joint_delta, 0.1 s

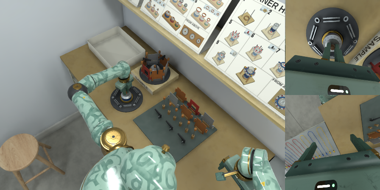R joints 133 28 -94 105 -96 116 -142, 402 -89 323, 0 0 -100, 0 100 0, 110. L joints 93 106 -96 92 120 -94 -51, 285 646 67, 0 -1 -100, 90 43 0, 14. Torso joints 302. Base. Camera 21 -150 1169, 25 53 -81, 90 -45 -1

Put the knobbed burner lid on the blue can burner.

L499499500499500501505517 B500500500
